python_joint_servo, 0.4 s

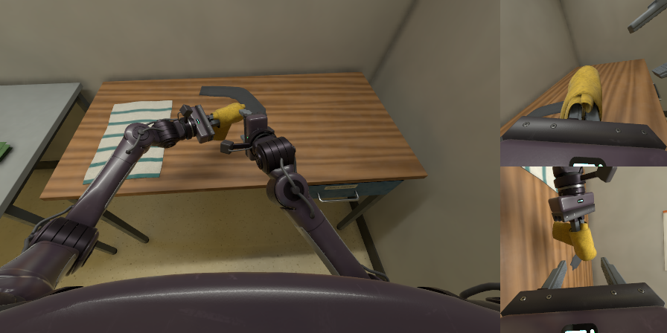R joints 7 6 -37 117 18 -54 97, 558 19 1047, 85 33 -42, 43 4 90, 65. L joints 30 29 -26 75 -43 15 -172, 655 81 989, 53 -83 -16, -82 -45 -35, 5. Torso joints 777. Base. Head 0 56. Camera 126 2 1476, 56 0 -83, 0 -100 0
right.servo_j([0.118, 0.106, -0.651, 2.039, 0.308, -0.951, 1.699])
right.gripper.move(0.065)
left.servo_j([0.516, 0.514, -0.459, 1.307, -0.744, 0.259, -3.008])
left.gripper.move(0.005)
torso.move(0.777)
base.move(0.000, 0.000, 0.000)
head.move(0.002, 0.977)

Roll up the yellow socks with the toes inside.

right.servo_j([0.065, 0.123, -0.663, 2.049, 0.299, -0.875, 1.711])
left.servo_j([0.818, 0.797, -1.167, 1.414, -0.186, 0.421, -3.012])
left.gripper.move(0.000)
torso.move(0.779)
head.move(0.004, 0.978)
